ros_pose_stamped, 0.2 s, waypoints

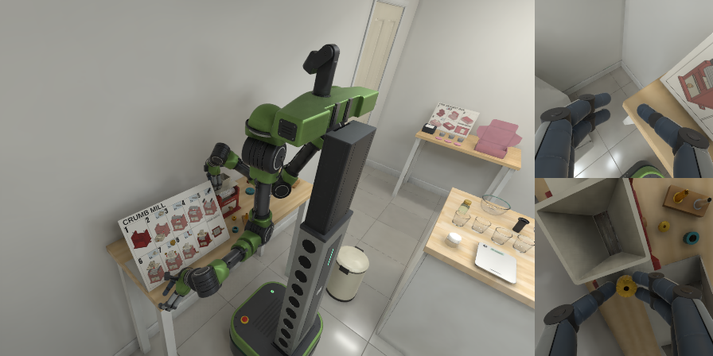R 458 120 173, 0 0 -100, -97 26 0, 21, tips 0 -18 144, 12 19 146, -12 21 147. L 170 593 45, 41 50 -77, 78 -63 0, 32, tips 0 25 145, 12 -24 146, -12 -24 147. Base. Camera -421 886 981, 49 -69 -53, -76 -64 11
right_pose: {position: {x: 0.4581, y: 0.1204, z: 0.1727}, orientation: {x: 0.610, y: -0.793, z: 0.001, w: 0.000}}
right_gripper: {position: 0.0209}
right_thumb: {thumb_x: 0.0000, thumb_y: -0.0183, thumb_z: 0.1441}
right_index: {index_x: 0.0115, index_y: 0.0187, index_z: 0.1459}
right_middle: {middle_x: -0.0115, middle_y: 0.0206, middle_z: 0.1465}
left_pose: {position: {x: 0.1704, y: 0.5927, z: 0.0455}, orientation: {x: -0.849, y: -0.404, z: -0.309, w: 0.146}}
left_gripper: {position: 0.0323}
left_thumb: {thumb_x: 0.0000, thumb_y: 0.0253, thumb_z: 0.1454}
left_index: {index_x: 0.0115, index_y: -0.0242, index_z: 0.1463}
left_middle: {middle_x: -0.0115, middle_y: -0.0239, middle_z: 0.1466}
base: {forward: 0.0000, left: 0.0000, turn_left: 0.000}

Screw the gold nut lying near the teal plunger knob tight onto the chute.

right_pose: {position: {x: 0.4583, y: 0.1194, z: 0.1727}, orientation: {x: 0.749, y: -0.662, z: 0.002, w: -0.001}}
right_gripper: {position: 0.0203}
right_thumb: {thumb_x: 0.0000, thumb_y: -0.0185, thumb_z: 0.1441}
right_index: {index_x: 0.0115, index_y: 0.0171, index_z: 0.1455}
right_middle: {middle_x: -0.0115, middle_y: 0.0200, middle_z: 0.1463}
left_pose: {position: {x: 0.1702, y: 0.5923, z: 0.0458}, orientation: {x: -0.849, y: -0.403, z: -0.309, w: 0.147}}
left_gripper: {position: 0.0320}
left_thumb: {thumb_x: 0.0000, thumb_y: 0.0251, thumb_z: 0.1453}
left_index: {index_x: 0.0115, index_y: -0.0247, index_z: 0.1462}
left_middle: {middle_x: -0.0115, middle_y: -0.0237, middle_z: 0.1466}
base: {forward: -0.0001, left: 0.0002, turn_left: 0.000}
